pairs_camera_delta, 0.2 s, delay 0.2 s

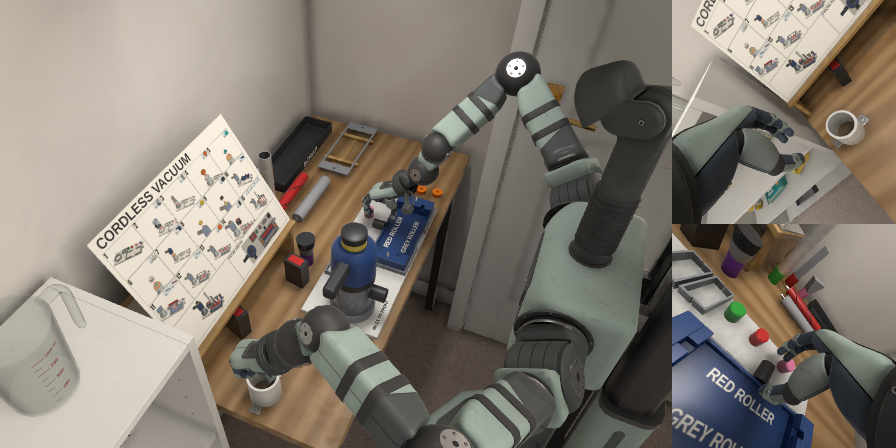R 114 -23 1464, 3 69 72, -89 -31 33, 47, tips 13 9 104, 20 69 105, 5 69 105, -9 34 55. L -135 260 996, 1 70 72, 91 28 -30, 26, tips 13 -20 105, 20 -58 106, 6 -58 105, -9 -34 55. Base. Camera 1092, 0 -70 -71

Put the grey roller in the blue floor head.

R: position x=-42 y=-30 z=-1 rotation rx=+0.0 ry=-0.3 rz=+0.0 grip=-17 thumb thumb_x=+0 thumb_y=+10 thumb_z=-1 index index_x=-1 index_y=-5 index_z=+0 middle middle_x=+0 middle_y=-4 middle_z=-1 ring ring_x=+0 ring_y=+0 ring_z=+0 | L: position x=+0 y=+0 z=+0 grip=+1 thumb thumb_x=+0 thumb_y=+0 thumb_z=+0 index index_x=+0 index_y=+0 index_z=+0 middle middle_x=+0 middle_y=+0 middle_z=+0 ring ring_x=+0 ring_y=+0 ring_z=+0
